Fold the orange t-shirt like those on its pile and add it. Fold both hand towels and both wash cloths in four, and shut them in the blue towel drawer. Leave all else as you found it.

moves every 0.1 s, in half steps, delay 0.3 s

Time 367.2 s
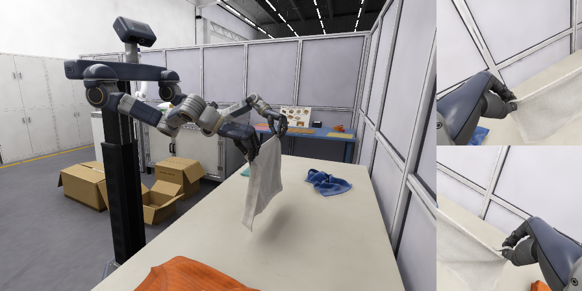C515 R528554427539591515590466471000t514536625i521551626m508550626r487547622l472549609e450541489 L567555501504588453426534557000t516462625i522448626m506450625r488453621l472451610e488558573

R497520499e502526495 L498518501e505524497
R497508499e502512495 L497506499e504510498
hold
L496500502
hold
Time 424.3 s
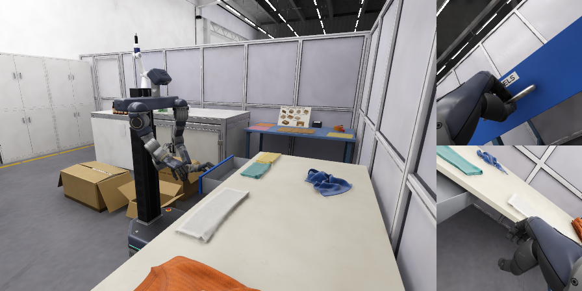C515 R449624550523597504591480463045t515517624i521576626m504576625r487577622l473579609e403624615 L491661666580543459462590520000t515462624i519451625m504452623r487451621l473446609e409616745

L492494508
L482494512
L476494512t502467483i495511495
L476494512i494510495l500505499
L478494511i496511495
L479494513i500514493r502505497e497490513
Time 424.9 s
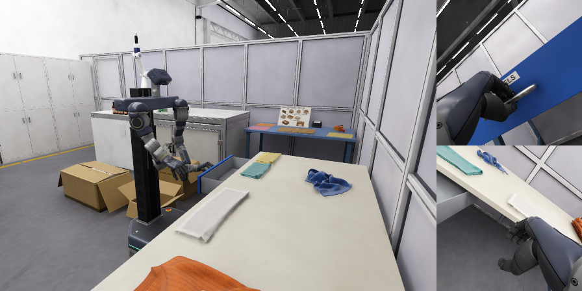C515 R449624550523597504591480463045t515517624i521576626m504576625r487577622l473579609e403624615 L488661668581543459462590520000t517462624i524451624m504452622r487452621l473446609e408615746

L479494513l501506498e499490515
L477494514i499513494
L477494514l501506498
L479494513
L479494513l501506498
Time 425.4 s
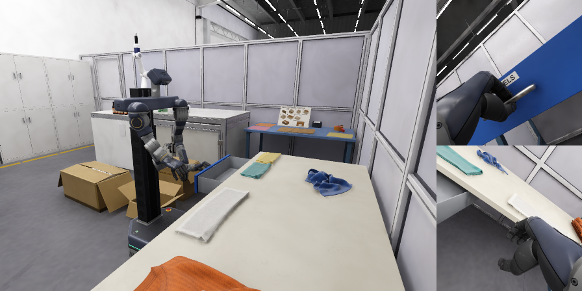C515 R449625550523597504591480463045t515517624i521576626m504576625r487577622l473579609e403624615 L482661670581543459462590520000t516462623i520451624m504452622r488452621l472447610e407612749

L479494513
L486494510i499512494r500504498
hold
Ll501507498
Li502514494
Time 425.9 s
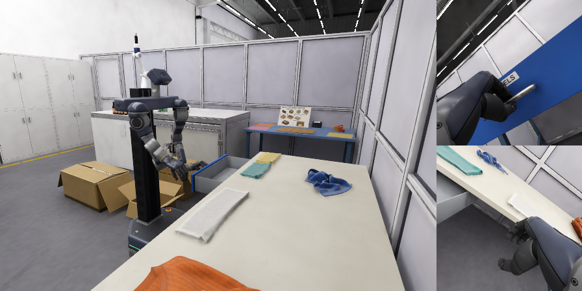C515 R449624550523597504591480463045t515517624i521576626m504576625r487577622l473579609e403624615 L477661673581543459462590521000t516462623i520451624m504452622r488452620l472447610e405610750

L499494504
L493494506
L486494510i501513494
L482494512
L480494513
L480494513t502467483
L482494512i500512494m500500499
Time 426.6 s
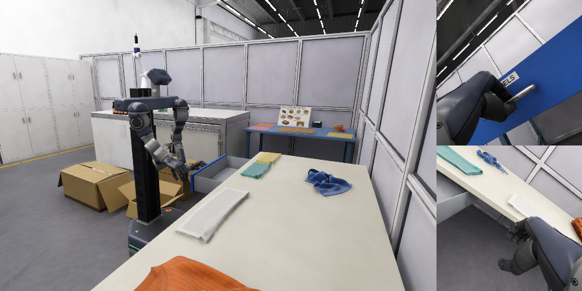C515 R449625550523597504591480463045t515517624i521576626m504576625r487577622l473579609e403624615 L476661673581543459463590521000t515462624i519451624m504452622r487452621l472447610e404609751

L482494512
L482494512i501513494
L482494512i502514493m500501500
L484494512i501513494
L488494509i498508496
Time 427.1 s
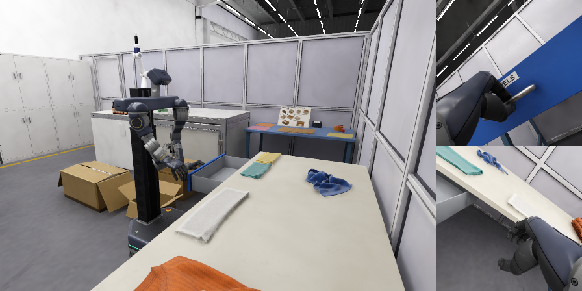C515 R449625550523597504591480463045t515517624i521576626m504576625r487577622l473579609e403624615 L471661676581543459463590521000t515462623i517451624m504452622r487452621l472447610e402608752

Li497505498
Lt501467483m500502498
Li498508496m500503498
Lt500475489i499507497m500502499r501503499l501504498
Lt500491497i500502499m500501500r500501500l500502499
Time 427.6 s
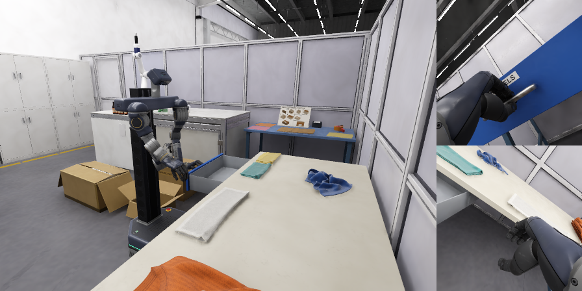C515 R449624550523597504591480463045t515517624i521576626m504576625r487577622l473579609e403624615 L468661677581543459463590521000t516462623i521451624m504453622r487452620l472448610e402607753

Lt500501500i501499500m500499500r500499500l500499500
Lt500502500i500497500m500497500r500498500l500498500
Lt500502499i500496500m500496500r500496500l499495500
Lt499501499i500495500m500495500r500495500l500495500
Lt499510500i500485501m500486502r500484501l500486500
Lt499520499i500479501m500481502r500476501l500482500
Lt499519500i499480501m500478503l499484500
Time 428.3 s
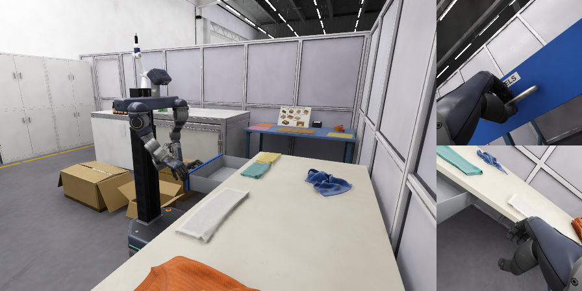C515 R449624550523597504591480463045t515517624i521576626m504576625r487577622l473579609e403624615 L468660678581542459462591519003t516467624i522448624m504450622r487449621l473444610e401607753

Lt500509500i499487500r500487500l500489500
Lt500501501m500492501l500493499
Lm500497500
hold
Lt500499500
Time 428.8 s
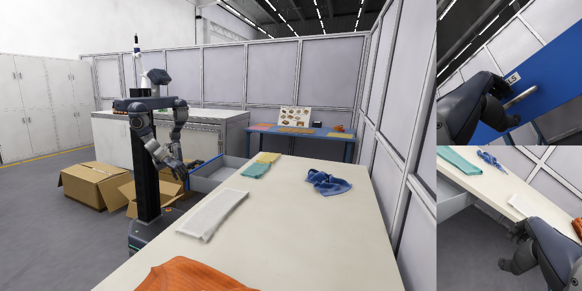C515 R449624550523597504591480463045t515517624i521576626m504576625r487577622l473579609e403624615 L468660678581542459462591519047t515486624i521424625m504424625r487423622l472423610e402607753

hold
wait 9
L485492508e502492508
L470484513e495482515
L465482517
L469482516
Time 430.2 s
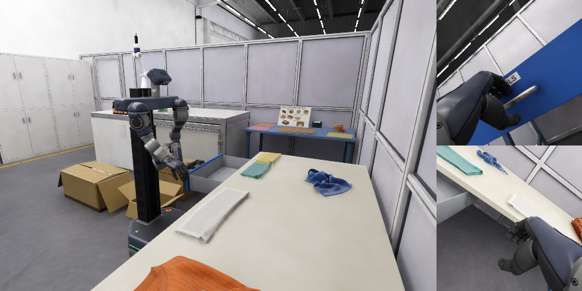C515 R449624550523597504591480463045t515517624i521576626m504576625r487577622l473579609e403624615 L467660678581542459462591519046t515484624i521423625m504423625r487422622l473420609e402606754

L480488511
hold
hold
hold
hold
